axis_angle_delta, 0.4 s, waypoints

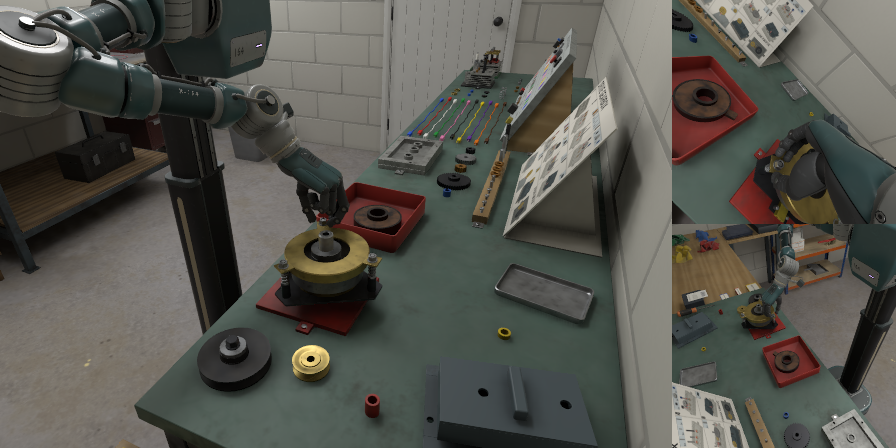R 378 -200 121, -1 -1 -100, 98 21 -1, 21, tips 15 28 124, 24 64 125, 6 65 125, -10 41 65, -22 40 58. Base. Camera 713 -848 534, -37 78 -51, 91 42 -2

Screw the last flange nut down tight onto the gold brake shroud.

position: 0.2 0.0 0.1; rotation: 0.02 -0.01 1.00 31.3; gripper: 2.1; thumb: -0.1 -0.1 0.0; index: 0.0 0.0 0.0; middle: 0.0 0.0 0.0; ring: 0.0 0.0 0.1; little: 0.1 0.0 0.1
base: 0.0 0.0 0.0
